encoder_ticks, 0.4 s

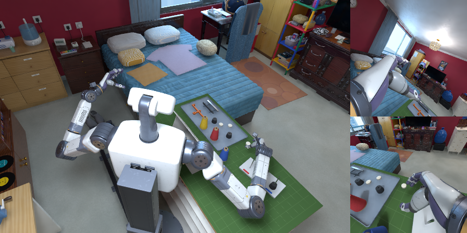R joints -26 48 31 103 61 -45 44, 466 -528 150, 42 46 -78, 73 -68 -1, 60, tips 15 9 125, 24 84 125, 7 85 125, -10 40 66, -21 39 60. L joints -1 49 24 120 92 -33 38, 523 318 464, 47 -87 -16, -83 -37 -42, 96, tips 15 12 123, 21 -106 124, 4 -106 125, -13 -107 122, -28 -104 102. Torso joints 837. Base. Camera -508 -208 1276, 69 13 -71, 21 -98 3
1748,2591,2405,3222,2738,1533,2548,60,15,9,125,24,84,125,7,85,125,-10,40,66,-21,39,60,2037,2608,2319,3419,3094,1678,2476,96,15,12,123,21,-106,124,4,-106,125,-13,-107,122,-28,-104,102,837,0,0,2048

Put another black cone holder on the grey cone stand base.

1978,2610,2159,3114,2735,1564,2507,60,15,9,125,24,85,125,7,85,125,-10,40,66,-21,39,60,2037,2607,2319,3418,3095,1678,2475,96,15,12,123,21,-106,124,4,-106,125,-13,-107,122,-28,-104,102,837,0,0,2048
